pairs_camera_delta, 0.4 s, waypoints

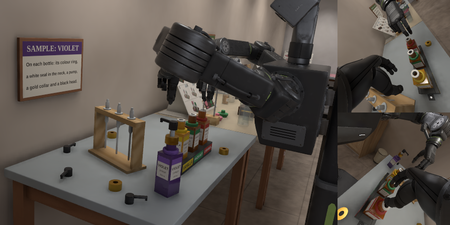R 144 -53 1232, -6 98 21, -42 17 -89, 37, tips 13 15 104, 20 64 105, 5 64 105, -9 34 56, -18 33 50. L 6 -42 1075, -9 97 24, -1 24 -97, 37, tips 12 -15 104, 20 -64 106, 6 -64 105, -9 -34 55, -18 -33 50. Base. Camera 1249, 9 -97 -24

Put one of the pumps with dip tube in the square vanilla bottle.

R: position x=+1 y=+0 z=+0 grip=+1 thumb thumb_x=+0 thumb_y=+0 thumb_z=+0 index index_x=+0 index_y=+1 index_z=-1 middle middle_x=+0 middle_y=+0 middle_z=+0 ring ring_x=+0 ring_y=+0 ring_z=+0 little little_x=+0 little_y=+0 little_z=+0 | L: position x=-48 y=-10 z=-8 rotation rx=-0.3 ry=+2.0 rz=+0.5 grip=-10 thumb thumb_x=+0 thumb_y=-5 thumb_z=+0 index index_x=+0 index_y=+6 index_z=+0 middle middle_x=+0 middle_y=+6 middle_z=+0 ring ring_x=+0 ring_y=+0 ring_z=+0 little little_x=+0 little_y=+0 little_z=+0 | base forward=+0 left=+0 turn_left=+0.0
